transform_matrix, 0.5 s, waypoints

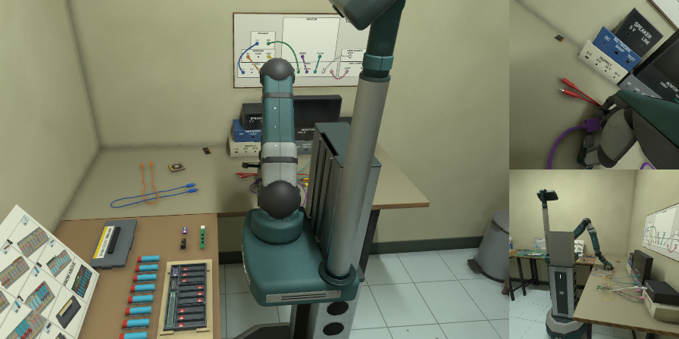R 43 -489 817, 8 -6 -99, -19 -98 4, 22, tips 17 21 106, 17 73 108, 7 44 74. Base. Camera 212 767 1633, -10 -85 -51, -99 10 2
matrix: 0.978 -0.189 0.082 0.043 -0.185 -0.981 -0.060 -0.489 0.091 0.043 -0.995 0.817; gripper: 0.022; thumb: 0.017 0.021 0.106; index: 0.017 0.073 0.108; middle: 0.007 0.044 0.074
base: 0.000 0.000 0.000

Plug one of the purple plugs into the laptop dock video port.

matrix: 0.998 -0.062 0.003 0.044 -0.062 -0.998 -0.029 -0.490 0.005 0.029 -1.000 0.817; thumb: 0.017 0.022 0.107
